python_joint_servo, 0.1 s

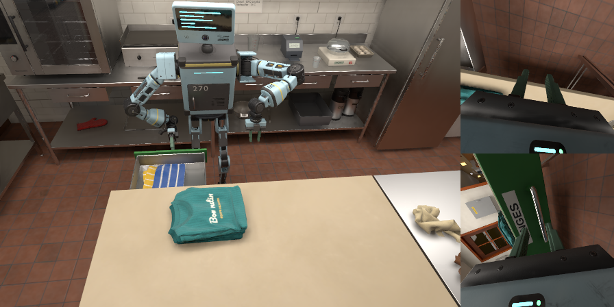R joints 33 51 -119 112 -65 -93 38, 194 -263 743, 92 1 -39, -39 2 -92, 35. L joints 121 50 -119 117 -96 68 -114, 445 241 984, 15 1 -99, 1 100 1, 34. Torso joints 490. Base. Camera 1687 -77 2004, -74 11 -67, 12 99 3
right.servo_j([0.578, 0.896, -2.072, 1.953, -1.137, -1.627, 0.665])
right.gripper.move(0.035)
left.servo_j([2.113, 0.865, -2.071, 2.034, -1.668, 1.187, -1.988])
left.gripper.move(0.034)
torso.move(0.490)
base.move(0.000, 0.000, 0.000)

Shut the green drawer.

right.servo_j([0.576, 0.891, -2.070, 1.942, -1.130, -1.622, 0.670])
